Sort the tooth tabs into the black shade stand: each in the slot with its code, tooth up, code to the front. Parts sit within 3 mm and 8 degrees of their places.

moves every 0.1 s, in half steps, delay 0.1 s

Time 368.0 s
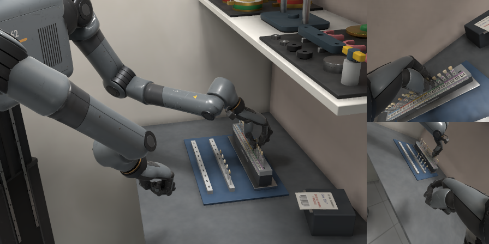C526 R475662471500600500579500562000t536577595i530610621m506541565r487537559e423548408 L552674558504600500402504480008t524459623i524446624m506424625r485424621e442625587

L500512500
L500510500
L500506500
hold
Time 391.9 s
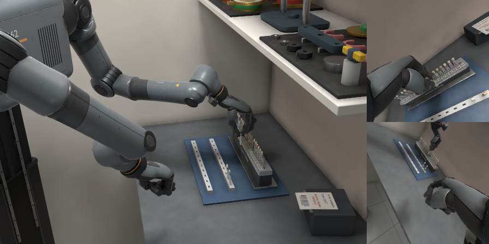C526 R475662471500600500579500562000t536577595i530610621m506541565r487537559e423548408 L541664564504600501402504480007t523459623i524445624m506424625r485424621e431627593

L547514511
L534522505
L517524503
L506520501
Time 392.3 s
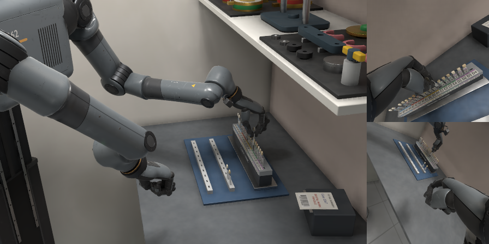C526 R475662471500600500579500562000t536577595i530610621m506541565r487537559e423548408 L551667566504600501402504480007t523459623i524445624m506424625r485424621e440625591

L500512500
hold
hold
hold
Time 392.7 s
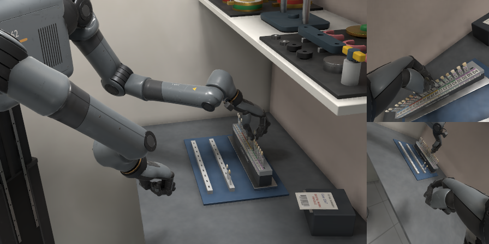C526 R475662471500600500579500562000t536577595i530610621m506541565r487537559e423548408 L551670566504600501402504480007t523459623i524445624m506424625r485424621e440625590

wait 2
L500504500
L498508498
L498510498
L500510500
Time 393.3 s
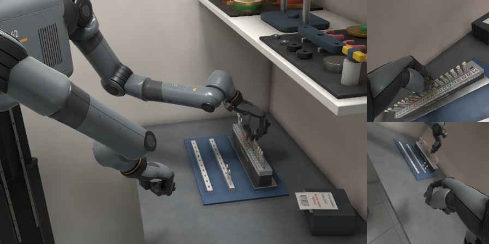C526 R475662471500600500579500562000t536577595i530610621m506541565r487537559e423548408 L551671566504600501402504480007t523459623i524445624m506424625r485424621e440625590

L500512500
L500512500
L500512500
L500510500
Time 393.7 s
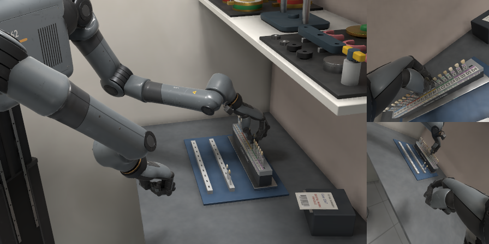C526 R475662471500600500579500562000t536577595i530610621m506541565r487537559e423548408 L551673566504600501402504480007t523459623i524445624m506424625r485424621e440625590

L500510500
L500510500
L500508500
L500504500
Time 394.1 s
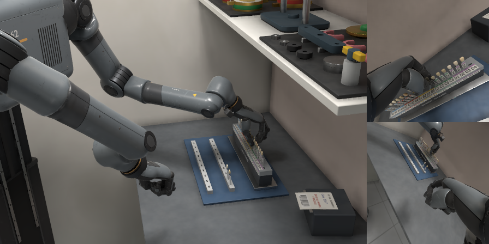C526 R475662471500600500579500562000t536577595i530610621m506541565r487537559e423548408 L551676566504600501402504480007t523459623i524445624m506424625r485424621e439626589

hold
hold
Lt500516502i501494501
Lt502517501i501494500
